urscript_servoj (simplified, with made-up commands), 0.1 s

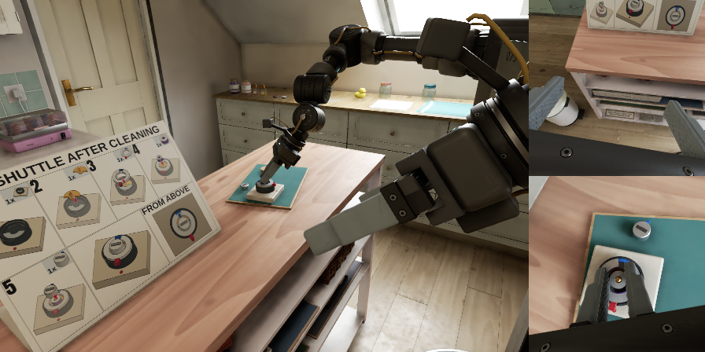R joints 96 37 -116 108 -47 -34 -36, 624 -228 915, 60 9 -79, 15 -99 0, 18. L joints 4 122 0 144 -27 -13 -63, 452 358 1155, 73 -25 -63, -46 -86 -20, 110. Torso joints 734. Base. Camera 488 621 1318, 14 -90 -42, -99 -13 -5
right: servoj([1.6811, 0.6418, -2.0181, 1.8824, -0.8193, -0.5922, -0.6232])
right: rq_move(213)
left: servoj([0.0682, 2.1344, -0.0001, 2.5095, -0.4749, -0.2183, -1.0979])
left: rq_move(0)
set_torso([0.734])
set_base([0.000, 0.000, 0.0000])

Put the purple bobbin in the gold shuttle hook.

right: rq_move(188)
left: servoj([0.0668, 2.1348, 0.0008, 2.5090, -0.4746, -0.2182, -1.0977])
